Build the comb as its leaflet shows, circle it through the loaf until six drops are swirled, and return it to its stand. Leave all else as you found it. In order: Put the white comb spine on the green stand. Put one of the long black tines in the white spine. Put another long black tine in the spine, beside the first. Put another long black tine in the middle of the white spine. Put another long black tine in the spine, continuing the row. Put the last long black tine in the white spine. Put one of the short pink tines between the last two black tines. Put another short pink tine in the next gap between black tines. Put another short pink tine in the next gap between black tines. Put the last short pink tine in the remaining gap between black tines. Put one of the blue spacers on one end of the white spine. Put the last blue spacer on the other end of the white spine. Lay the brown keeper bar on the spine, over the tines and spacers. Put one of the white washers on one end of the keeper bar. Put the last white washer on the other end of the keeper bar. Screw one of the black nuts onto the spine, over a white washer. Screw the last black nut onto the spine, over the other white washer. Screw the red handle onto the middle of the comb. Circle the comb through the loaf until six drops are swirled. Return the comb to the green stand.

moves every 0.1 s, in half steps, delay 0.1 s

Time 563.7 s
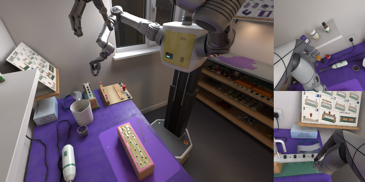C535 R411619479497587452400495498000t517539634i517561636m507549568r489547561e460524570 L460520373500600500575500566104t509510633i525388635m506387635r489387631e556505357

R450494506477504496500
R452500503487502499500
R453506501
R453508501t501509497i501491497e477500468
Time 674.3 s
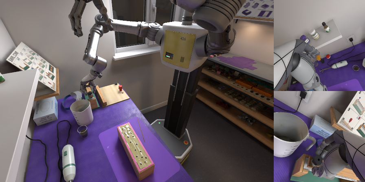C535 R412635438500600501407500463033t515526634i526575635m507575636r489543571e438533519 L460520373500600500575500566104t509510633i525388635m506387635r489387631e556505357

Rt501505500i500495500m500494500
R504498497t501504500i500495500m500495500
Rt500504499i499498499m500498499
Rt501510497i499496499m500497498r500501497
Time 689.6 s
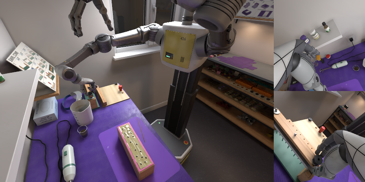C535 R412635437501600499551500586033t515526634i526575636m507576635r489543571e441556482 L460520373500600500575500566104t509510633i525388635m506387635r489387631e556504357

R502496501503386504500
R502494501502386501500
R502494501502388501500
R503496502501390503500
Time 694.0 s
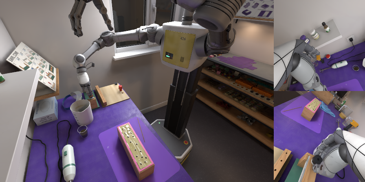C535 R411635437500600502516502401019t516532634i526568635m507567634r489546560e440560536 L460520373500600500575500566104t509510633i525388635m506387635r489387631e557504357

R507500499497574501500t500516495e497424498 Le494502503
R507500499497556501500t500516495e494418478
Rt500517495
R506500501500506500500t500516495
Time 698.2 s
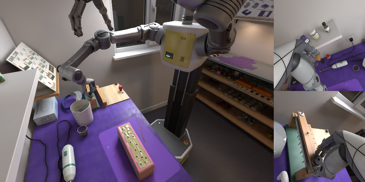C535 R412636437501600499507501600034t514526634i526576636m507576635r489543571e441550484 L460520373500600500575500566104t509510633i525388635m506387635r489387631e557504357

R503494502501392503500
R503496502502392501500
R503496504502392501500
R502496501500392500500
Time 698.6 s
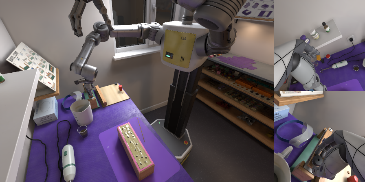C535 R412635437500600500431500573034t514526634i526576636m507576635r489543571e439539493 L460520373500600500575500566104t509510633i525388635m506387635r489387631e557504357

R502496501498394499500
R503496502497414501500t501503500i500495499m500497500
R503496502497456501500t501507500i500493499m500494500
Rt502509500i500494500m500491500
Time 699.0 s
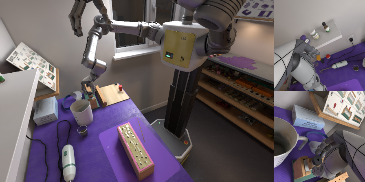C535 R412635438500600500401500512030t515528634i526573635m507574635r489543571e438534506 L460520373500600500575500566104t509510633i525388635m506387635r489387631e557504357

R501498498500500500500t501504500i500501500m500495500
R504498497t500499500i500501500m500495500
Rt501511497i499493498m499496498r500500499
Rt502521493i498487497m499491496r500500497
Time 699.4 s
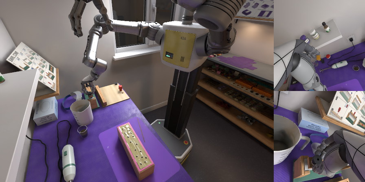C535 R412635437500600501401500510023t515531634i526572635m507568636r489543571e438534506 L460520372500600500575500566104t509510633i525388635m506387635r489387631e557504357

Rt503527490i498485496m499488494r500500497
R502498501499522502500t502523492i498487496m500490496r500500497
R503502499500566500500t502522492r500500497
R504504497500598500500t502522492r500500497
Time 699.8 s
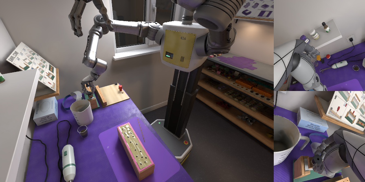C535 R412635438500600500403500523019t516534634i526570635m507567634r489543568e438536501 L460520373500600500575500566104t509510633i525388635m506387635r489387631e557504357

R505504496500610500500t502525491i498486496m499490496r500500497
R504504497502612501500t502529489i498484495m499488495r500501497
R504504500501612498500t503531487i497482494m499487494r500501497
R504504500501612498500t503532487r500501497
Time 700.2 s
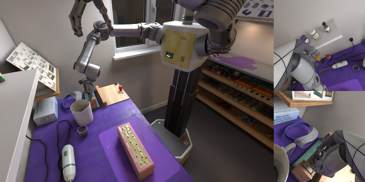C535 R412635437499600500451500587018t516534634i527570635m506566634r489544563e439546488 L461520373500600500575500566104t509510633i525388635m506387635r489387631e556504357

R503504499501612498500t503531487r500501498
R503504502500612500500t503531487
R503504502500610500500t502530488m500489495r500502499
R503504502500610500500t502530488
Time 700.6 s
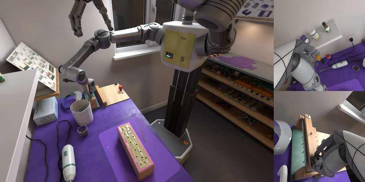C535 R412635437500600500532500595017t516534634i526570635m506565634r489545561e442557481 L460520373500600500575500566104t509510633i525388635m506387635r489387631e557504357

R503504502500612500500t502529488i497483494
R503504502500614500500t502529488
R503504502498612499500t502529489m501490496
R503504504497612501500t501529489
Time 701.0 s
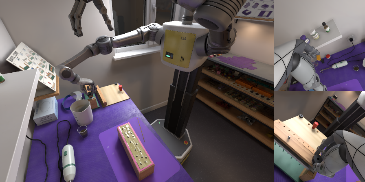C535 R412636436500600501592500539018t516534634i526570635m506565634r489547560e441566487 L460520373500600500575500566104t509510633i525388635m506387635r489387631e557504357

R503504504497612501500t501529489m500490496
R503504504498614499500t501528489
R503504504498612499500t501528489i498484495
R503502504498592499500t501528489m500491496
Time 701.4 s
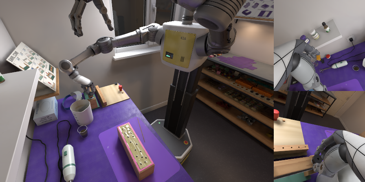C535 R411636436500600501591501458018t516534634i526569635m506566634r489547560e438569511 L460520373500600500575500566104t509510633i525388635m506387635r489387631e557504357

R505502503497548498500t501528489
Rt501528489
Rt501528489i496485495
Rt501527489
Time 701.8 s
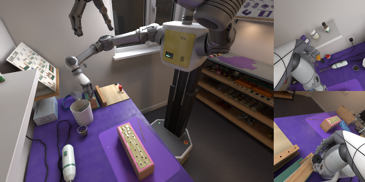C535 R411636437501600500573500432018t516534634i527569635m507566634r489547560e438569518 L460520373500600500575500566104t509510633i525388635m506387635r489387631e557504357

Rt501527490i497485495m499491497
R504502500499520502500t501528489
R503504502501562503500t501529489e504490558
R503504504500594500500t501528489m500491496
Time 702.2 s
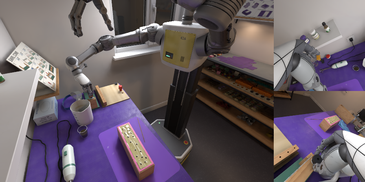C535 R411636437500600500565500424018t516534634i527569635m506566635r489547560e439567525 L460520373500600500575500566104t509510633i525388635m506387635r489387631e557504357

R503504506500604500500t501528489
R504502505497584501500t500527489
R506502501497544501500t500527490
Rt500528489
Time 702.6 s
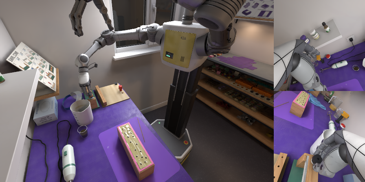C535 R411636437500600500506500400018t516534634i527569635m507566635r489547560e440560537 L461520373500600500575500566104t509510633i525388635m506387635r489387631e557504357

R504502500t500528489i496484495
Rt500528489
R503498499t500527489
Rt500527489
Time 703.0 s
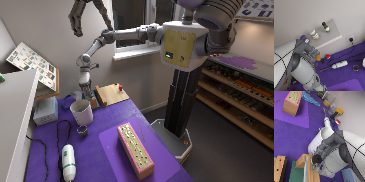C535 R411636437500600500504500400018t516534634i526569635m507566635r489547560e440560537 L460520373500600500575500566104t509510633i525388635m506387635r489387631e557504357

Rt500528489
R504498500t500528489
R503498499500500500500t500528489
R503498499t500527489
Rt500527489
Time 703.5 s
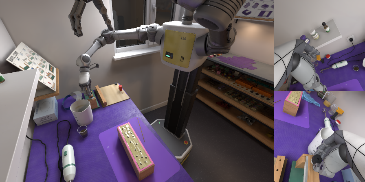C535 R411636437501600500505500400018t516534634i526569635m507566635r489547560e440560537 L460520373500600500575500566104t509510633i525388635m506387635r489387631e557504357

Rt500527489
Rt500521493i498488496m500493498
Rt500507498i499496499m500498499
Rt500499500i500501500m500500499
Rm500501500
Ri500501500
Rt500500499i500501500m500501500
Rt500498500i500503500m500503500
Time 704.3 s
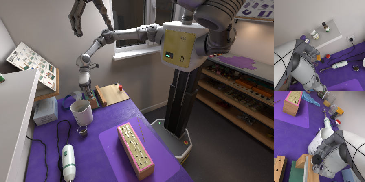C535 R411636437500600500504500400023t515531634i526572636m507568635r489547560e440560537 L460520373500600500575500566104t509510633i525388635m506387635r489387631e557504357

Rt499494500i500505500m500508500r500499503
Rr500499505
Ri500501500r500499506
R504496500500494500500r500499506
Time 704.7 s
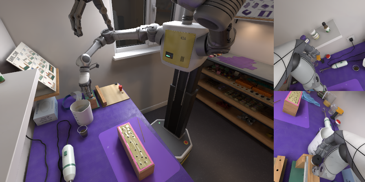C535 R411636437500600500504500400034t515526634i526576636m507576635r489546565e440560537 L460520373500600500575500566104t509510633i525388635m506387635r489387631e557504357

R506496501500456500500r500499505
R506498501500412500500r500498504
R505500498500392500500
R505498496500388500500
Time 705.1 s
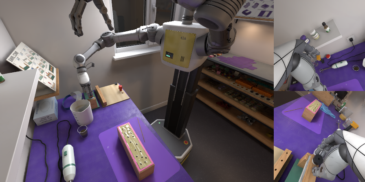C535 R412636438500600500555500417034t514525634i526575636m507576635r489543571e439567527 L460520373500600500575500566104t509510633i525388635m506387635r489387631e557504357

R505498496500388500500
R505496498502388501500
R507494499503388502500
R507494499503388502500
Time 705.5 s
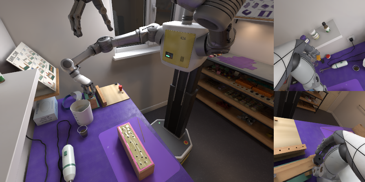C535 R412636437500600498599500485034t514525634i526575636m507576635r489543571e439568501 L460520373500600500575500566104t509510633i525388635m506387635r489387631e557504357

R505496498504388500500
R505496498504390500500
R505494498503390502500
R506494501503396502500i500497500m499499501
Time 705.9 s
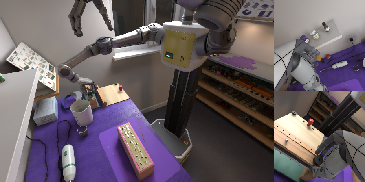C535 R412636437501600499577500563034t514525634i526575636m507576635r489543571e442563483 L460520373500600500575500566104t509510633i525388635m506387635r489387631e557504357

R506496501503434502500t501504501i500494500m499495501
R506496501502476501500t501507501i500494500m500492500
R503498502t502510501i500494500
R502498501502500501500t501505500i499494500m500494500
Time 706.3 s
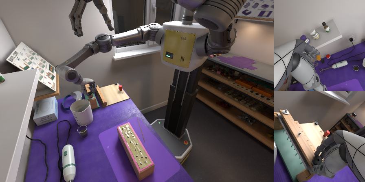C535 R412635437501600500556500583023t515530635i526570636m507569635r489543571e442560482 L461520373500600500575500566104t509510633i525388635m506387635r489387631e557504357

Rt500506498i499496499m500497499
Rt502518493i498490496m499492496r500501498
Rt503528489i498486494m499488494r500500497
R504498500500506500500t503528490i498486495r500500497
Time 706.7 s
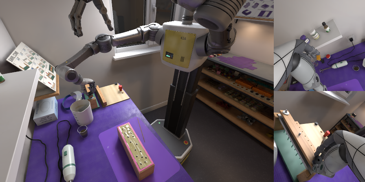C535 R412636437500600500556500583019t516532634i526568635m506567635r489544569e442560481 L460520373500600500575500566104t509510633i525388635m506387635r489387631e557504357

R506500501500544500500t503531488i497484494m500487494r500500497
R506502501499584502500t503531487i496483494r500500497
R503504502499600502500t503531487r500500497
R502502501500598500500t503531488r500501497
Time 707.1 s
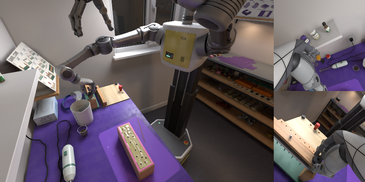C535 R412636436500600500589500546018t516533634i526568635m507566634r489544565e442565484 L461520373500600500575500566104t509510633i525388635m506387635r489387631e557504357

R503502502498564499500t503530488i497483494r500501497
R503502504498524499500t503530488m499489495r500501497
Rt502529488i497484494
Rt502529489m499490496r500501498
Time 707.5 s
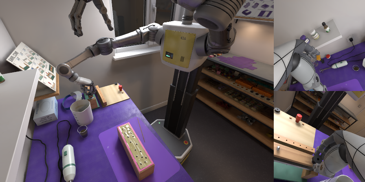C535 R412636436500600500598500521018t516533634i527568635m507566634r489545562e441567489 L460520373500600500575500566104t509510633i525388635m506387635r489387631e557504357

R504498500500500500500t502528489
Rt502528489r500502499
Rt502528490
Rt502527490
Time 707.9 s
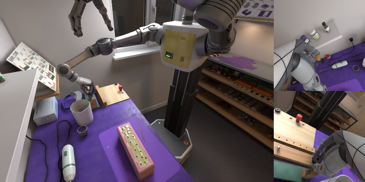C535 R412636436500600500598500521018t516533634i527568635m507566634r489547560e441567488 L460520373500600500575500566104t509510633i525388635m506387635r489387631e557504357

R506496501500500500500t502528489
Rt502528489
Rt502528489
Rt502528489
Rt501526490i497484495m500491496
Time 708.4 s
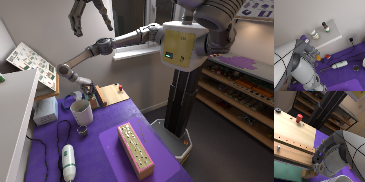C535 R412636436501600500598499522018t516533634i527568635m507566634r489547560e441567488 L460520373500600500575500566104t509510633i525388635m506387635r489387631e557504357

Rt500513496i498492498m500496498
Rt500499500i499500500m499500500
Ri500501500m499500500
Rm500501500
Rt500500499i500501500
Ri500501500m500502500
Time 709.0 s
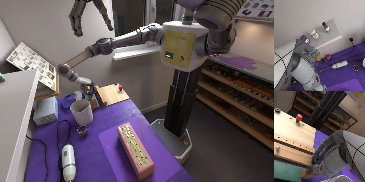C535 R412636436501600500598499521023t515530634i527571636m506568634r489547560e441567488 L460520373500600500575500566104t509510633i525388635m506387635r489387631e557504357

Rt499496500i500505499m500505500r500499501
Rt499494501i499505500m500507501r500498505
Rt499495501i499504500r500497507
Rt500498500r500498507
Rr500499505
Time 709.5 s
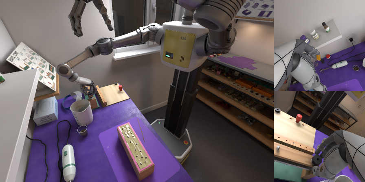C535 R412636436501600500598499521034t514525634i526576635m506575635r489544566e441567488 L460520373500600500575500566104t509510633i525388635m506387635r489387631e557504357

Rt500501500m500501500r500500504
hold
Rr500500501
hold
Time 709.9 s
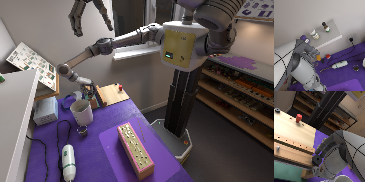C535 R412636436501600500598499521034t514526634i526576635m506576635r489544571e441567488 L460520373500600500575500566104t509510633i525388635m506387635r489387631e557504357

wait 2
R506498501500504500500
hold
R505498503
R505496503
hold
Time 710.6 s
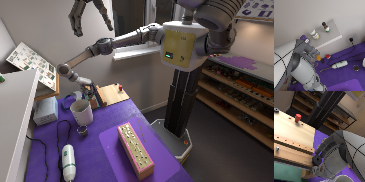C535 R412636436501600500598499520034t514526634i526576635m506576635r489544571e441567489 L460520373500600500575500566104t509510633i525388635m506387635r489387631e557504357

R506496501499492502500
R504496505499462502500
R503496506502440501500t500502500i500498500m500498500
R505494503502456501500t501505500i500494500m500494500
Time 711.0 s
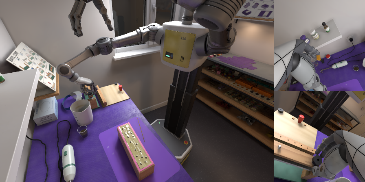C535 R412636437500600499593500537034t515526634i526576635m506576635r489544571e441565486 L460520373500600500575500566104t509510633i525388635m506387635r489387631e557504357

Rt501508500i500491500m500491500
Rt501504500i500495500m500495500
Rt500498500i500499500m500495500
Rt501508498i499495499m500497499
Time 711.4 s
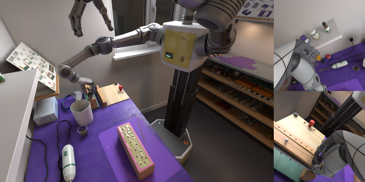C535 R412635437500600500587500549023t515530635i526570636m506568636r489544571e441564485 L460520373500600500575500566104t509510633i525388635m506387635r489387631e557504357

Rt502522493i498489496m500492496r500500497
Rt503526492i498488496m500491495
R506498501500506500500t502524492r500500497
R506500501500534500500t502524492i498487496m500490496r500500497
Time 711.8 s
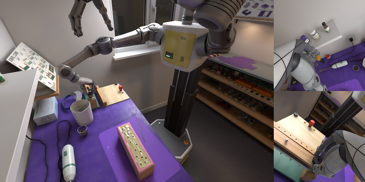C535 R412635437500600500588500548019t516532634i526568635m507567635r489544568e441565485 L460520373500600500575500566104t509510633i525388635m506387635r489387631e557504357

R504504500500560500500t502524492r500500497
R503504502500572500500t502526491i497486496r500500497
R503502502500568500500t503529489i497485495m499488495r500501497
R503502504498542499500t503532487i496483494m499488494r500501497
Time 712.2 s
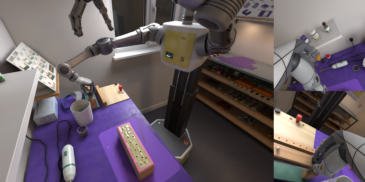C535 R412636436500600501600500508018t516532634i527568636m507565634r489544564e440568494 L461520373500600500575500566104t509510633i525388635m506387635r489387631e557504357

R504502505498516499500t503531487m499492496r500501497
Rt503529488m499494497
Rt503528490m499494498r500501498
R506496501500500500500t503527490i496483494m500495498
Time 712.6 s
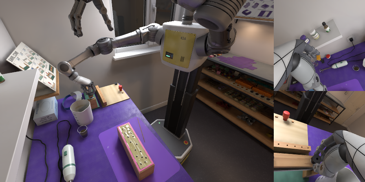C535 R412636436500600500600500497016t516533633i527569636m506562633r489545561e440568496 L460520373500600500575500566104t509510633i525388635m506387635r489387631e557504357

Rt503527490r499501499
Rt502527490i496482494
Rt502527490
R506496501500500500500t502527490
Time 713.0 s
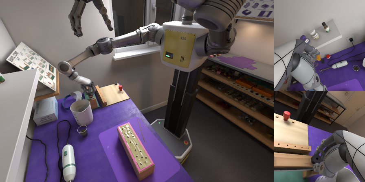C535 R412635436500600500600500498016t516533633i527569636m506562633r488546560e440568495 L460520373500600500575500566104t509510633i525388635m506387635r489387631e557504357

Rt502527490i496481493
Rt502527490m500495498
Rt502526490
R506496501500500500500t502526490
Rt502526490
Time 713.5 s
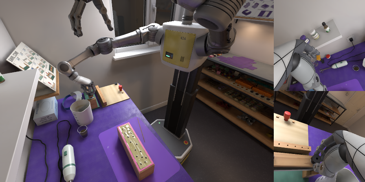C535 R412635436500600500600500499016t516534633i527570636m507562634r488546560e440568495 L460520373500600500575500566104t509510633i525388635m506387635r489387631e557504357

Rt502526490
Rt502526490
Rt502526490m500496498
Rt501514496i498490497m500498499
Rt500499500i500499500m500499500
Ri500501500m500501500
hold
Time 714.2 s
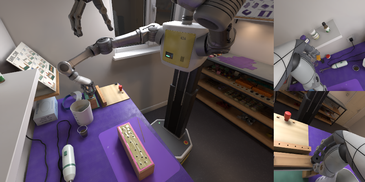C535 R412635436500600500600500499019t516532634i528570636m507563634r488546560e440568495 L460520373500600500575500566104t509510633i525388635m506387635r489387631e557504357

R503498502t500501500i499501500m500502500
Rt500500499i499501500
Rt499496499i500505499m500506500r500500501
Rt499493500i499506499m500512501r500498505
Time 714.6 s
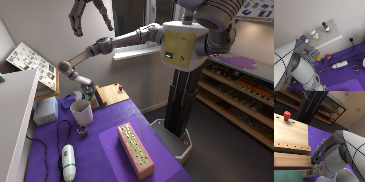C535 R412635436500600500600500499024t515530633i527573636m507566634r488546560e440568495 L460520373500600500575500566104t509510633i525388635m506387635r489387631e557504357

Rt499493500i499504499r501497507
Rt499497501i499500500m500505501r501498507
R505486503500488500500i500499500m500502500r500499506
R506466510500456500500m500501500r500500504
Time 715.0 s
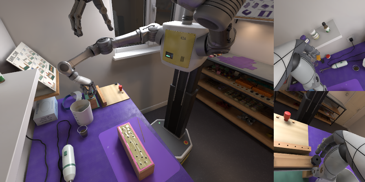C535 R412634436501600500600499502036t514524634i526576635m507576635r489543569e440567495 L460520373500600500575500566104t509510633i525388635m506387635r489387631e557504357

R514466528499430502500t500501500
R527488554500420500500r500500501
R535510580502418501500
R539518593502416501500e488468558
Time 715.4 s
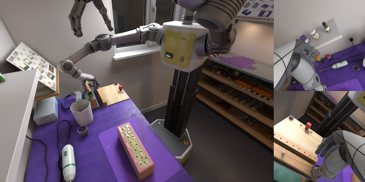C535 R416632447499600499583501555036t514524634i526576635m507577635r489543571e438560500 L460520372500600500575500566104t509510633i525388635m506387635r489387631e557504357

R541524599503416499500e492462560
R542526597504418497500e495464557
R542526597503418499500
R541524594501416498500
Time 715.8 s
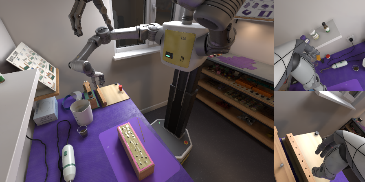C535 R424638468499600499535501594036t514524634i526576635m507577635r489543571e436551516 L460520373500600500575500566104t509510633i525388635m506387635r489387631e557504357

R542524597501416498500
R542524597503418499500
R542524597503418499500
R542524597503418499500
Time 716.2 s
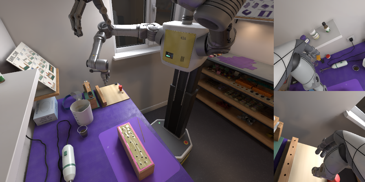C535 R433644489500600499473501596036t514524634i526576635m507577635r489543571e439546533 L460520373500600500575500566104t509510633i525388635m506387635r489387631e557504357

R542526597502418501500
R541524594500418500500
R545530587500438500500
R548542578500472500500
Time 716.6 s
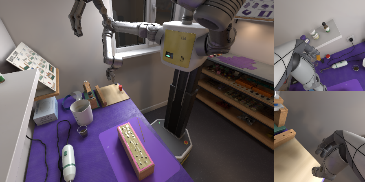C535 R441650509500600499425500566036t514524634i526576635m507577635r489543571e445542552 L460520373500600500575500566104t509510633i525388635m506387635r489387631e557504357

R544548560502494501500
R537546537
R525534516
R512514507
